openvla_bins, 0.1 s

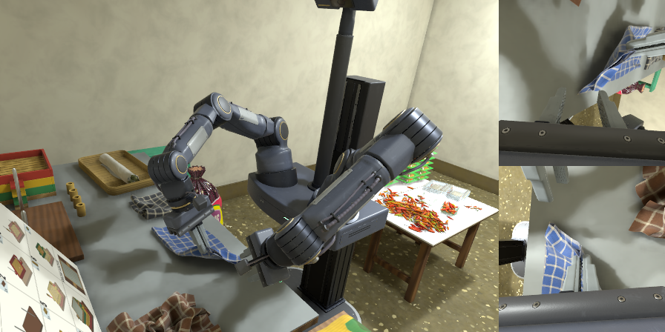R -112 201 869, 33 89 33, -66 46 -60, 2. L 0 237 826, -41 44 80, -34 -89 32, 45. Base. Camera 1390, 7 -92 -39

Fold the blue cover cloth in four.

128 127 128 128 128 127 3 127 128 130 131 124 128 104 128 128 128
